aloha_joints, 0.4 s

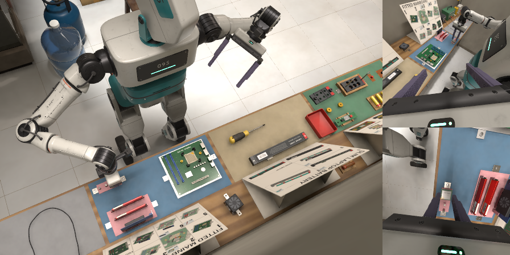R joints 32 64 -35 122 -109 102 -44, 366 -320 50, 0 0 -100, 100 -2 0, 37. L joints -5 70 56 139 -45 92 11, 248 218 330, 22 -70 -68, -77 -55 32, 128. Torso joints 348. Base. Camera 770 -302 1335, -34 27 -90, 46 89 9
[-0.093, 1.220, 0.984, 2.425, -0.787, 1.612, 0.193, 1.00, 0.567, 1.111, -0.615, 2.125, -1.900, 1.773, -0.775, 0.29, 0.348, 0.000, 0.000, 0.000]

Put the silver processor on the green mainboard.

[-0.093, 1.221, 0.984, 2.425, -0.787, 1.611, 0.193, 1.00, 0.526, 1.107, -0.640, 2.106, -1.946, 1.719, -0.789, 0.29, 0.348, 0.000, 0.000, 0.000]
